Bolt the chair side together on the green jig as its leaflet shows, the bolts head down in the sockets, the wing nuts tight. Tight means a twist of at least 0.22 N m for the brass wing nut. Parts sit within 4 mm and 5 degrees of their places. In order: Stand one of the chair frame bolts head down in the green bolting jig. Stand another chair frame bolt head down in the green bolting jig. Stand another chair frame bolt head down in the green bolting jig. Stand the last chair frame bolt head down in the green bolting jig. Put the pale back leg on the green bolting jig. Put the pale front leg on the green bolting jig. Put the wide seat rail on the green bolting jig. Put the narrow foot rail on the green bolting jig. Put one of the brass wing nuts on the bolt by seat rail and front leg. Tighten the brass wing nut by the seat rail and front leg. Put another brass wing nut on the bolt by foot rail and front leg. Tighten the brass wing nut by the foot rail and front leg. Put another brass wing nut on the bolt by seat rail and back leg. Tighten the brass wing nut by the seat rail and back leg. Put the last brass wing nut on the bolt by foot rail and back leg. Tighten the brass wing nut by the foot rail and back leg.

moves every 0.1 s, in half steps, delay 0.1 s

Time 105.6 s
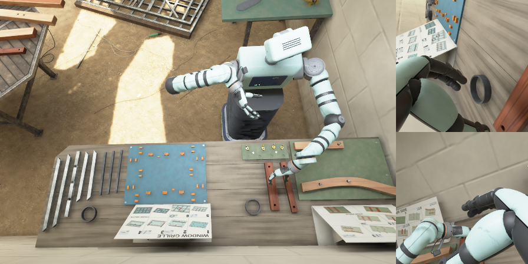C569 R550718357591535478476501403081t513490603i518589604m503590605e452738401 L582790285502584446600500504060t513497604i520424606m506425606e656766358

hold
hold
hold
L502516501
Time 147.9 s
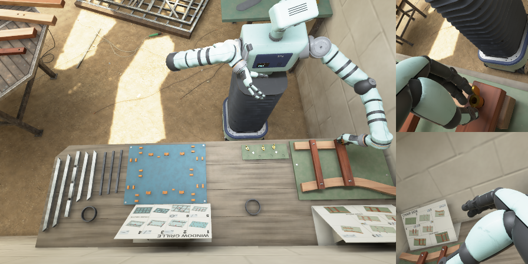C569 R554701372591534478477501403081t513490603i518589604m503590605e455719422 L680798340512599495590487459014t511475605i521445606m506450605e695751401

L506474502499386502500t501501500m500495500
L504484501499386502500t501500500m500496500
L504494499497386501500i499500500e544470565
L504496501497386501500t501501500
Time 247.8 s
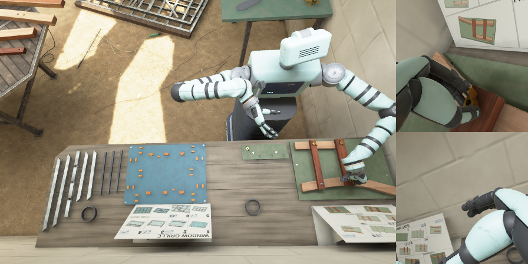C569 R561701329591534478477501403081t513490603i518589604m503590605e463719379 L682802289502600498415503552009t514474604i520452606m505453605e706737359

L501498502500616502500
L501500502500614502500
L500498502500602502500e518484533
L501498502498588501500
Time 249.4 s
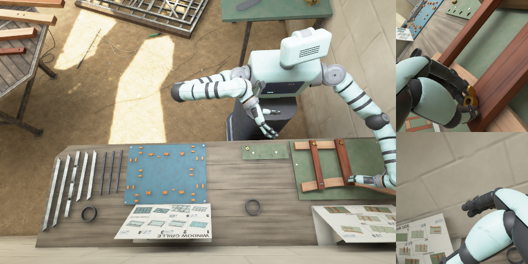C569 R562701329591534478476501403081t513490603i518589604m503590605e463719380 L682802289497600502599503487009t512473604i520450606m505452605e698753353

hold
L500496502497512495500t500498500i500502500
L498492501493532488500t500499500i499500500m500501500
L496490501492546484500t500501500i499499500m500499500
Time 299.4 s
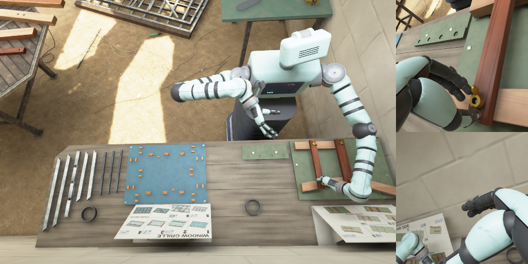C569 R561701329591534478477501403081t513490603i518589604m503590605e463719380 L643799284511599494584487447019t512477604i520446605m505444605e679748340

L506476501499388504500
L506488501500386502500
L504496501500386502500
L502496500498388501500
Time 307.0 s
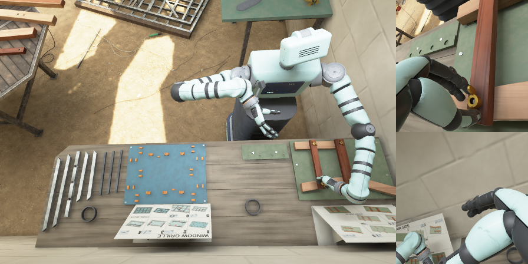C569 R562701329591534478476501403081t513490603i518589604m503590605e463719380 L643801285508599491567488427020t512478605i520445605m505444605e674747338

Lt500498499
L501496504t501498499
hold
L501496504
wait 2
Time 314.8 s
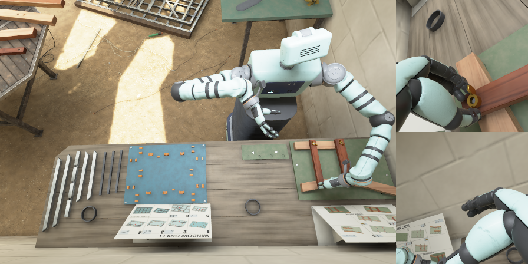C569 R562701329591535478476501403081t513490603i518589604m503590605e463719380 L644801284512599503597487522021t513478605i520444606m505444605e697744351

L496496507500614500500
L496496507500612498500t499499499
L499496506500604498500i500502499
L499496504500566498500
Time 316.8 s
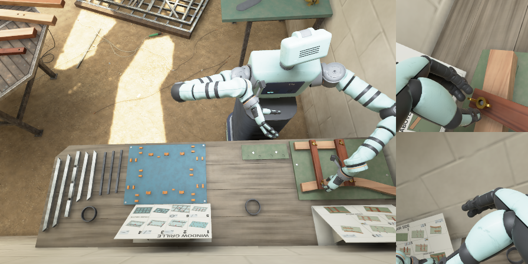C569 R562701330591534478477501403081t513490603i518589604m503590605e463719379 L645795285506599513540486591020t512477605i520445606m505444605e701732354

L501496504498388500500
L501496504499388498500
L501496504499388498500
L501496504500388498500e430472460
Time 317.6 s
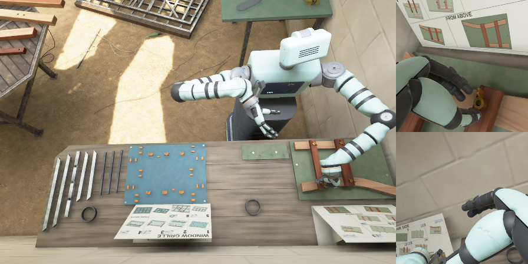C569 R561701329591534478476501403081t513490603i518589604m503590605e463719379 L644799286489599506414487549020t512477605i520445606m505444605e682723342

L504508499500590500500
L504500499500608500500
L502496500500614500500
L500496500500614500500t499499499
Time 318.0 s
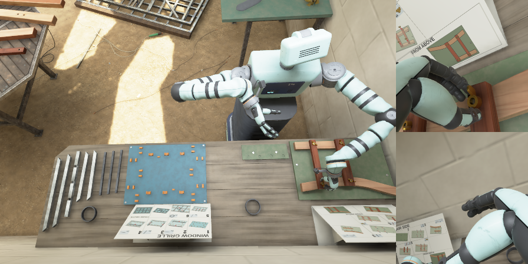C569 R562701330591534478477501403081t513490603i518589604m503590605e463719380 L645801285495599512463487592020t513477605i520444606m505444605e691729347

L499498498500614502500i500501499
L498498500500614502500
L498496500500614502500
L496496499500614502500
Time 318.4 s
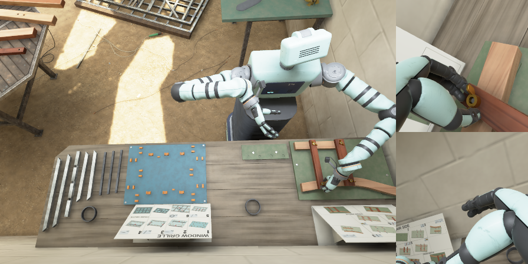C569 R562701329591534478476501403081t513490603i518589604m503590605e463719379 L645801285507599512546486588020t513477604i520443605m505444605e700733353

L496496501500614502500
L496496501500614502500i500502500
L495496503500614502500
L495496505500612502500t499500500
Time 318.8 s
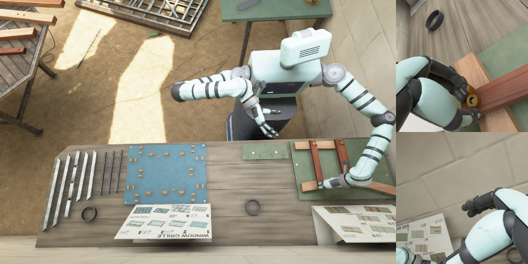C569 R562701329591535478476501403081t513490603i518589604m503590605e463719379 L644801284513599503597487522020t513477604i520444605m505444605e696742350

L497496505500612500500e419512453
L497496505500614498500i500502500
L498494508500606498500t499499500
L499496506500564498500e441510479
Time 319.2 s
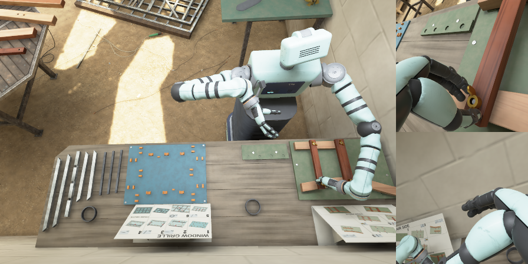C569 R562701329591535478476501403081t513490603i518589604m503590605e463719380 L643801285509599493580488441021t513478604i520445605m505444605e681746341

L501496502499522498500
L503496503
Lt499498500i501501499
L501496502500492498500
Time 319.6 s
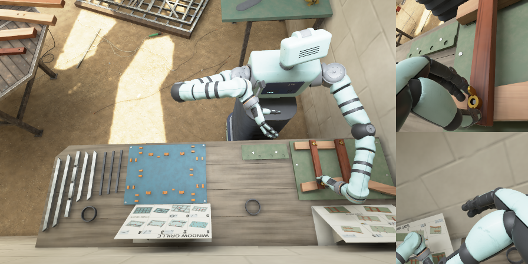C569 R562701330591534478476501403081t513490603i518589604m503590605e463719380 L643801285508599491567488427020t513478605i520445606m505444605e674747338

L502488500500452498500
L502476500500408498500
L504470501500390500500i499499501
L506472501500386502500
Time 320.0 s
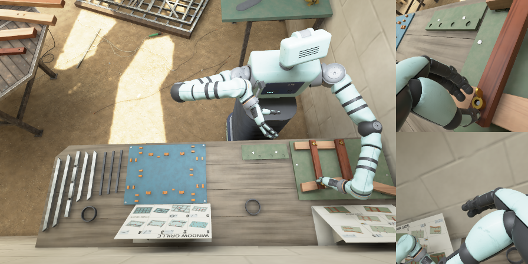C569 R561701329591534478477501403081t513490603i518589604m503590605e463719380 L643798284513599496593486465019t512476605i521446605m505444605e682746342

L506482500500386502500t501501500e568474542
L506492500500388502500
L504496501498388501500
L503498503498386501500
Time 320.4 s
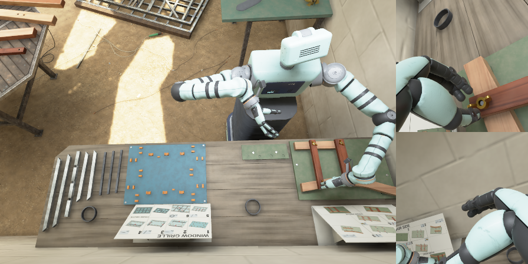C569 R562701330591534478477501403081t513490603i518589604m503590605e463719380 L645795284512599507587486548020t513477605i520445606m505444605e697741351

L503496505498388501500
L503496505498388501500
L503496505498386500500
L503494505498388500500
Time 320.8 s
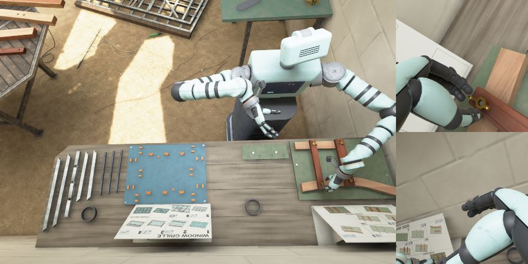C569 R562701330591534478477501403081t513490603i518589604m503590605e463719380 L645796285502599513520487597020t513477605i520445606m505444605e701732354

L501494504498388500500
L501496504500388498500e442474461
L501496504500388498500
L499500506499394498500
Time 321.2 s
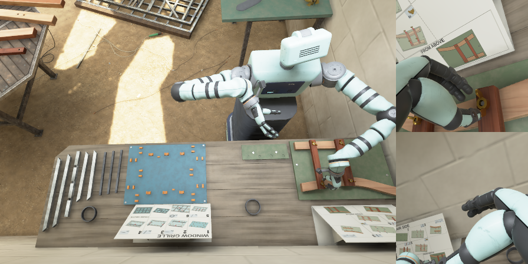C569 R562701329591535478476501403081t513490603i518589604m503590605e463719380 L645796286491599510439486578020t513477605i520445606m505444605e692727347

L499518506499434496500
L501534504501486496500
L502526500502546500500
L504508499502590500500
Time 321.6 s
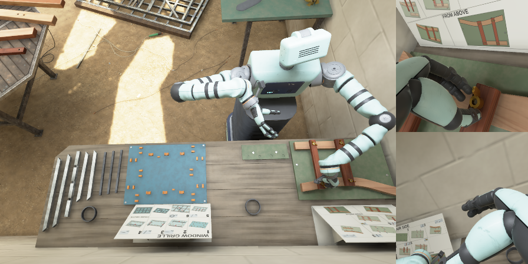C569 R561701329591534478476501403081t513490603i518589604m503590605e463719380 L644801286489599507417487555020t513477605i520445606m505444605e682727342

L504498499500610500500e563520536
L502496500500614502500
L498496500500614502500t499499500
L498496500498614501500t498499500
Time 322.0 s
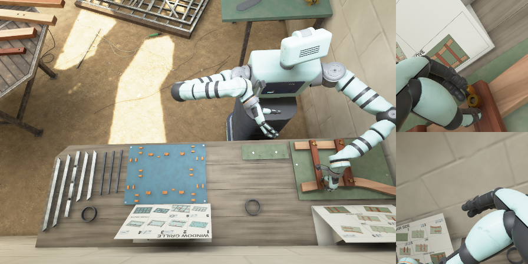C569 R562701330591534478477501403081t513490603i518589604m503590605e463719380 L645801285498599514483486598021t514478605i520444606m505444605e695731349

L498496500500614502500i501501499
L498496500500614502500t498499499
L496496499500614502500
L496496499500614502500i500502499
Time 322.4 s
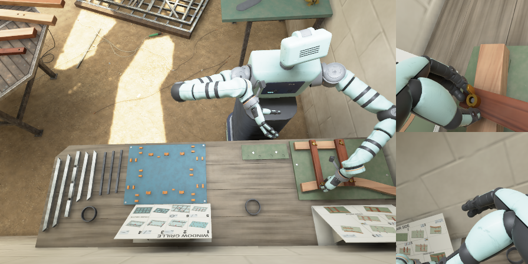C569 R562701329591534478476501403081t513490603i518589604m503590605e463719380 L645801285509599511563486576020t513477605i520443605m505444605e700736354

L496496501500614502500
L495496503500614502500
L495494505500612502500i500502500
L494494507500612500500
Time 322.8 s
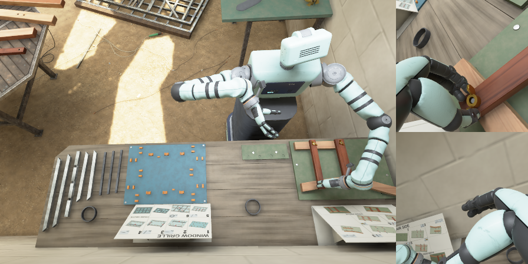C569 R562701329591535478476501403081t513490603i518589604m503590605e463719380 L644801284513599501599487501020t512477604i520444605m505444605e693745348

L496496507500612498500i500502500
L499496506500606498500t500499500
L499494504500566498500
hold
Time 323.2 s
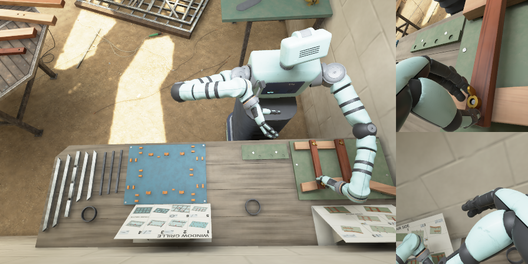C569 R562701329591534478476501403081t513490603i518589604m503590605e463719380 L643801285508599492570489430020t512478604i520445605m505444605e676748339

Lt499499500
hold
L501496502498492500500t499500500m500503500
L502488500501452502500t501488497i499505499m500506498
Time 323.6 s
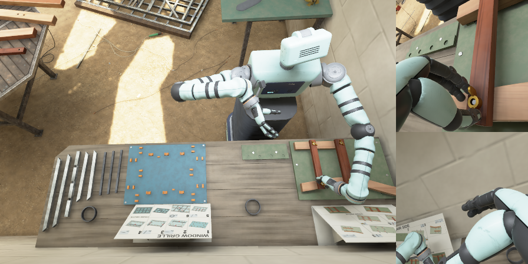C569 R562701330591535478476501403081t513490603i518589604m503590605e463719380 L643801285509599491568488428020t513478604i520445605m505444605e674747338

L504476501505410505500t502477492i498510497m500511495
L506472500502392507500t503471487i498514495m500513493
L508474500499388506500t502481492i499510497m500509496e589480547
L506482501499386504500t499514506i501494503m500493504
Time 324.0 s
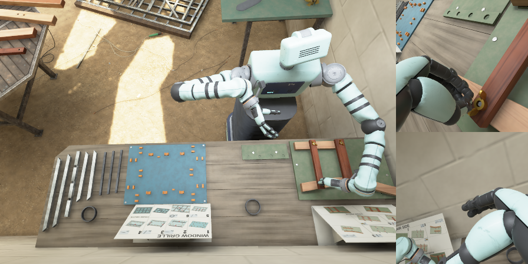C569 R562701329591534478477501403081t513490603i518589604m503590605e463719380 L644797284509600499598491485000t514458598i519453603m505455601e687747344

L505492503499386504500
L503496503497386505500
L503496503495386505500i500498500
L503496505497408505500
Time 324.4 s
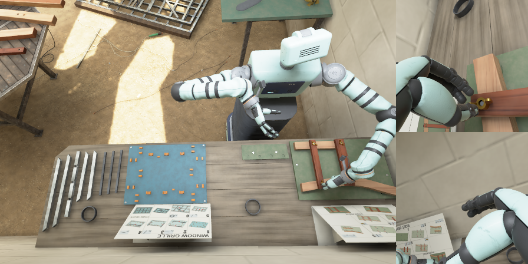C569 R562701330591534478477501403081t513490603i518589604m503590605e463719380 L645796285506600505574492566012t513472605i520447606m505448605e701739355

L499496504497454503500
L500496502
hold
L501498502500500500500
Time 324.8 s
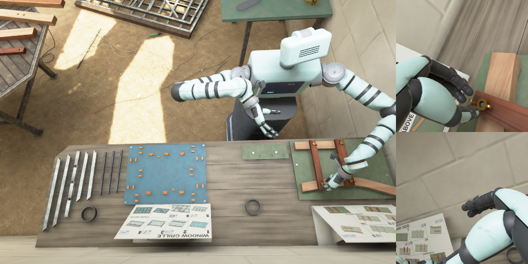C569 R562701329591534478477501403081t513490603i518589604m503590605e463719380 L645796285503600505551495586013t513474605i520447605m505447605e703735357

L501498504500474500500
L501498504498436500500
L500496506496414501500
L499494504494406500500
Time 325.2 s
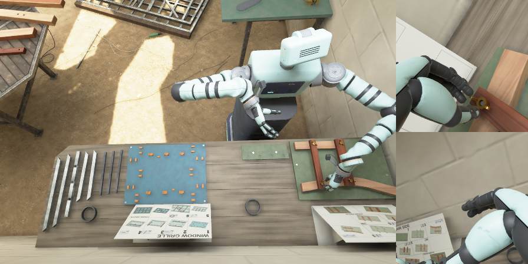C569 R562701330591535478476501403081t513490603i518589604m503590605e463719380 L645796285501600505521495598013t513474605i520447605m505447605e703733356

L499498504494400499500
L499498504497392497500
L497496505497388497500
L497496505497388495500e406476446
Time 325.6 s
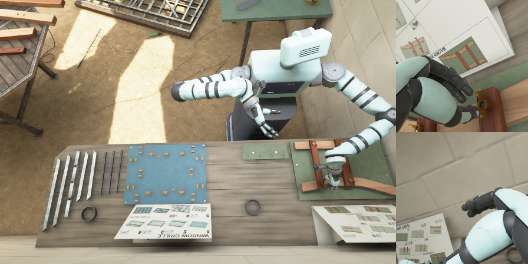C569 R562701329591535478476501403081t513490603i518589604m503590605e463719379 L645796286498600502445497584013t513474605i520447605m505447605e694732349

L497508503499418496500
L499526504499464496500
L501526504500520498500
L506512501500572500500
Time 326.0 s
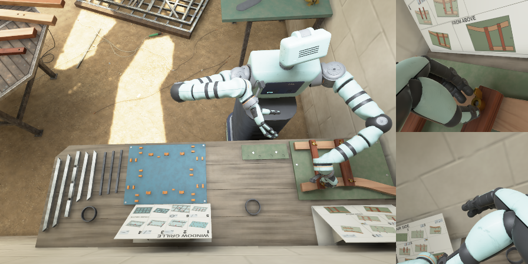C569 R561701329591534478476501403081t513490603i518589604m503590605e463719380 L644800286500600500414500552014t513474605i520447605m505447605e681730341

L506502501500598500500
L504498501500604500500
L502498499500606500500t499500499
L500498498500608500500t498500499e555500545
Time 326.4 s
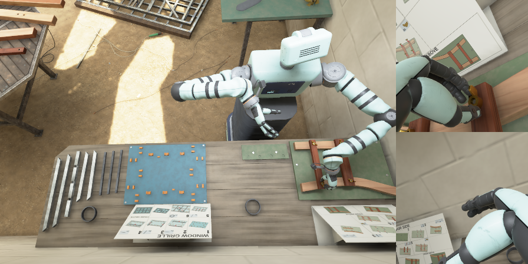C569 R562701330591534478477501403081t513490603i518589604m503590605e463719380 L645801286500600501470499595015t514474605i520446605m505447605e694735349

L500498500500604502500i501501500
L500498500501598502500
L500496500501594502500t498500500i501502500
L500496498500590502500e503526503
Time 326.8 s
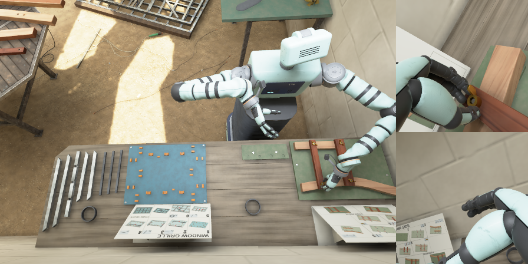C569 R562701329591535478476501403081t513490603i518589604m503590605e463719380 L645801285501600502545498589015t514475604i520445606m505447605e703734356

L499498498500588502500t497499500
L496498499500594502500i500503499
L496498501499602504500i500504499
L495498503501606502500t494497499
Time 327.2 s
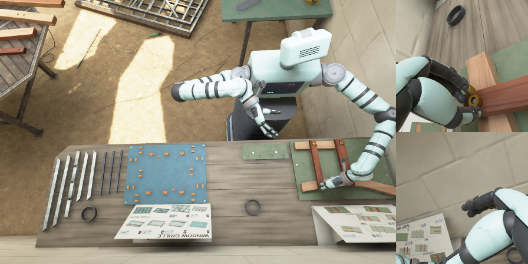C569 R562701330591535478476501403081t513490603i518589604m503590605e463719379 L645801284501600500592499540017t516476605i520445606m505447605e701742355

L495498503502606500500
L495498503500590500500t492496499i500505499
L497496505498566500500t490496499e427520463
L499498506500538498500t488495498i501506499
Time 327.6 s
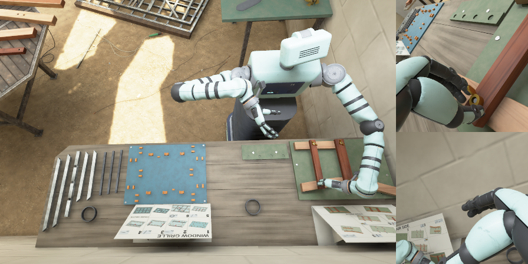C569 R562701329591534478476501403081t513490603i518589604m503590605e463719379 L644801284499600500596501470018t519477605i519445606m505447605e687749344

L500498506500514498500t487494498
Lt485493497i501506498
Lt485492497
L503498505500504500500t484491497i502505498
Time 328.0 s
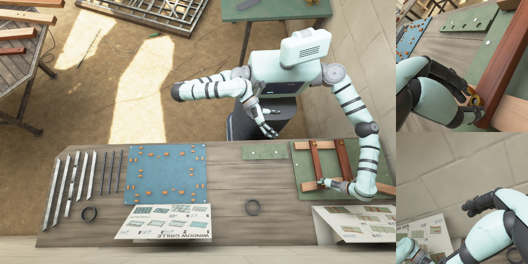C569 R562701329591534478476501403081t513490603i518589604m503590605e463719380 L643801284500600500592500461018t519478605i519446606m505447605e682751342

L501498504500514500500t483490496
L501498504500526498500t482490496i502506498e461508484
L499498506500522498500t482490496
Lt481489495i502507498
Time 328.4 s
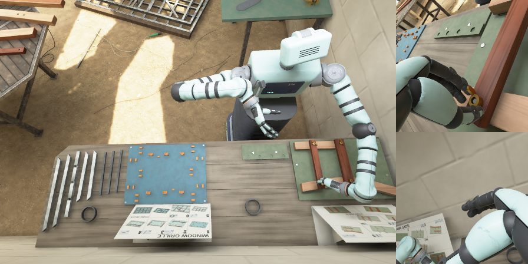C569 R562701329591535478476501403081t513490603i518589604m503590605e463719380 L643801284500600500588500452017t517477605i520446605m505447605e678751341

L501498504
Lt480488494i501507498
L501498504500500500500t481491495i501504499m500497500
L503498505500468500500t480496495i502499499m500492500
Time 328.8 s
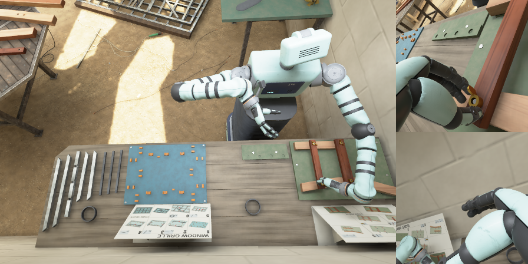C569 R562701330591534478476501403081t513490603i518589604m503590605e463719380 L643801284500600500587500451017t516477605i520446605m505447605e677752340

L505494505500434500500t480497495i502497499
L503472505500450502500t482498495i502496499
L501446504499480504500t486499496i502496500
L507430512497478512500t497500499i500497500
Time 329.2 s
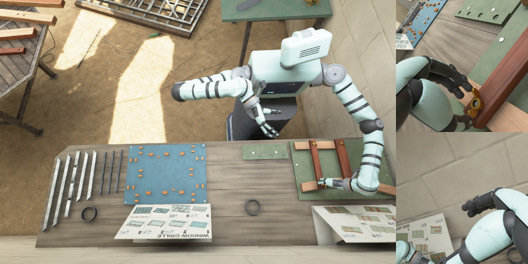C569 R562701330591535478477500403081t513490603i518589604m503590605e463719380 L644798285500600500599500483022t498476601i522443604m505440605e689752346

L517420523492462525500t510505503i498497501
L531416534490452533500t513506504
L543414542490450533500t513505503
L555416553484454531500t509503502i499500500
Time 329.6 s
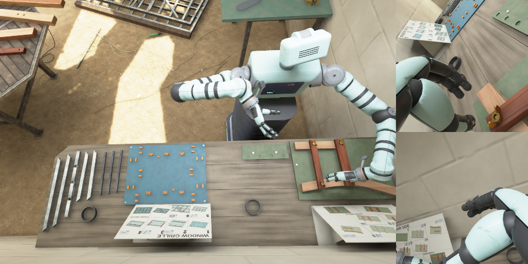C569 R561701329591534478477501403081t513490603i518589604m503590605e463719380 L648780289484598491598517513028t506480603i521439605m505439605e704748358

L563416561476456529500
L563416563474456529500
L559418560475458527500
L553412550493460519500
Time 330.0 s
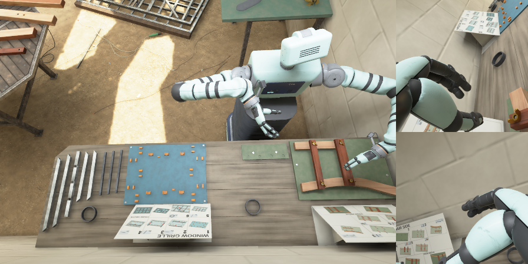C569 R562701330591534478477501403081t513490603i518589604m503590605e463719379 L661762302471589465582542539030t512482605i520439605m505439605e721738387

L546404538517462515500e494392575
L528428521521468514500e493444544
L516462510513470514500e504506526
L517480504505470512500
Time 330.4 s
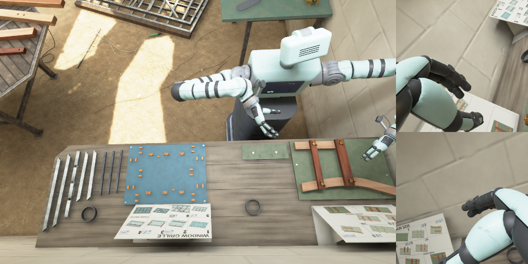C569 R562701330591534478477501403081t513490603i518589604m503590605e463719379 L669745308471589464563546563030t513482605i520439605m505439605e722719405

L520498503498470510500
L516518504489468510500
L514530503485466509500
L507526504486474507500
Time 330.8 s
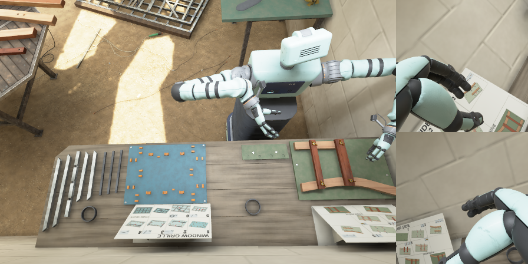C569 R562701329591535478477501403081t513490603i518589604m503590605e463719379 L673748308474585454542553574030t513482605i520439605m505439605e724726411

L501510502491488504500
hold
hold
hold
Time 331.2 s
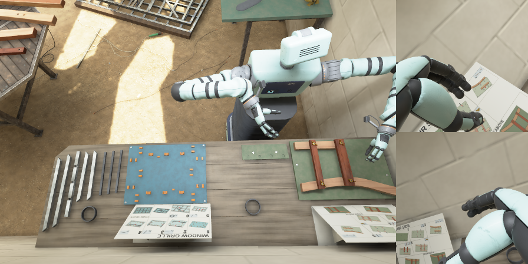C569 R562701329591535478477501403081t513490603i518589604m503590605e463719379 L674750308476582448534558574030t513482605i520439605m505439605e724727414

hold
hold
hold
hold
